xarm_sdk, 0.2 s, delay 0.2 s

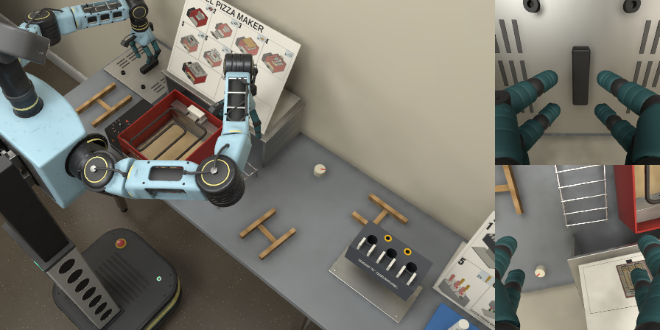R 459 -301 1152, 0 0 -100, 23 97 0, 110, tips 18 -63 131, 19 63 131, -19 63 131, -19 -63 131. L 590 275 942, -1 0 -100, -1 100 0, 35, tips 19 25 131, 19 -26 131, -19 -25 131, -19 26 131. Base. Camera -169 -866 2237, 41 35 -84, 66 -76 1
right.set_servo_cartesian([458.6, -300.5, 1151.9, -179.9, 0.3, 166.9])
right.set_gripper_position(836)
right.move_thumb(18.2, -63.1, 131.2)
right.move_index(18.6, 63.1, 131.1)
right.move_middle(-18.6, 63.2, 131.3)
right.move_ring(-18.6, -62.9, 131.1)
left.set_servo_cartesian([589.7, 275.0, 942.2, -179.8, -0.6, -179.6])
left.set_gripper_position(265)
left.move_thumb(18.6, 25.3, 131.2)
left.move_index(18.6, -25.7, 130.8)
left.move_middle(-18.6, -25.4, 131.3)
left.move_ring(-18.6, 25.7, 131.3)
base.move(0.0, 0.0, 0.0)

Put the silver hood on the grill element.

right.set_servo_cartesian([458.1, -300.8, 1151.8, -180.0, 0.2, 166.9])
right.set_gripper_position(835)
right.move_thumb(18.3, -63.1, 131.2)
right.move_index(18.6, 63.4, 131.3)
right.move_middle(-18.6, 63.1, 131.5)
left.set_servo_cartesian([595.9, 280.8, 934.1, -180.2, 0.0, -179.7])
left.move_thumb(18.6, 25.0, 131.2)
left.move_index(18.6, -25.8, 130.7)
left.move_middle(-18.6, -25.5, 131.3)
left.move_ring(-18.6, 25.8, 131.3)
base.move(-0.1, -0.1, 0.0)
